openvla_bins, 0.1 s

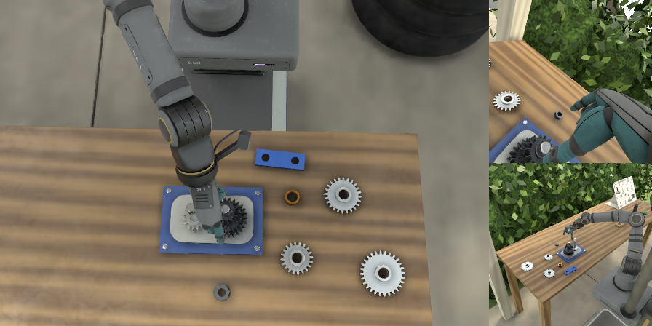R -40 93 882, 20 28 94, -2 96 -28, 52, tips 12 -5 105, 12 83 106, 5 36 62. Base. Camera 1035, 0 -28 -96

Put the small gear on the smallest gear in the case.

142 134 137 128 123 129 161 128 128 128 128 128 128 128 128 128 128 128 128
